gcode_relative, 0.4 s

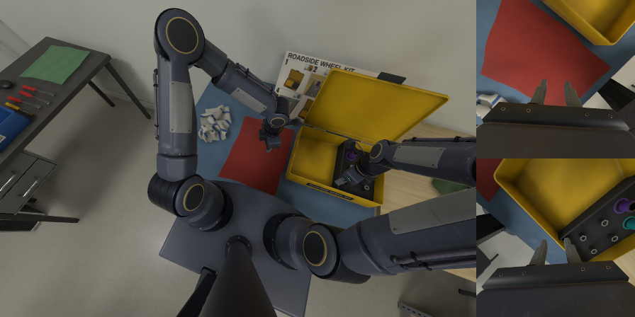R 337 -290 160, 0 -1 -100, 81 -59 0, 34. L 384 22 141, 0 -1 -100, -88 -48 0, 34. Base. Head 21 67. Camera 27 20 786, 37 14 -92, 35 -94 0

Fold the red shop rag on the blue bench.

T1 G91 G1 X34.1 Y107.5 Z-17.6 A-0.1 B0.2 C17.8 S34.3
T2 G91 G1 X10.8 Y72.7 Z-8.8 A0.3 B-0.1 C-13.9 S34.3
